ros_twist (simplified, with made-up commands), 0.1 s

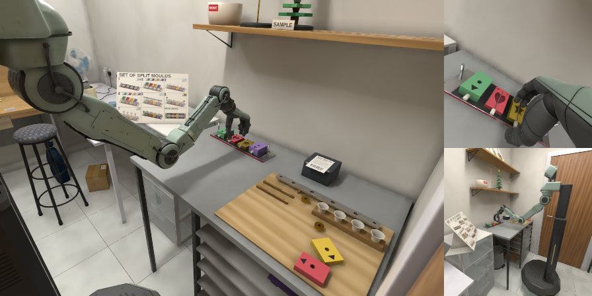R 800 40 82, 3 0 -100, 99 -14 3, 61, tips 19 15 149, 31 96 150, 8 96 150, -13 48 79. Base. Camera -36 -655 594, 64 60 -48, 70 -71 3

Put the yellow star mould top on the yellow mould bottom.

twist: {linear: {x: -0.118, y: -0.250, z: -0.001}, angular: {x: 0.01, y: -0.01, z: -0.23}}
gripper: {position: 0.052}
thumb: {thumb_x: 0.000, thumb_y: 0.000, thumb_z: 0.000}
index: {index_x: 0.000, index_y: 0.000, index_z: 0.000}
middle: {middle_x: 0.000, middle_y: 0.000, middle_z: 0.000}
ring: {ring_x: 0.000, ring_y: 0.000, ring_z: 0.000}
cmd_vel: {linear: {x: 0.000, y: 0.000}, angular: {z: 0.00}}
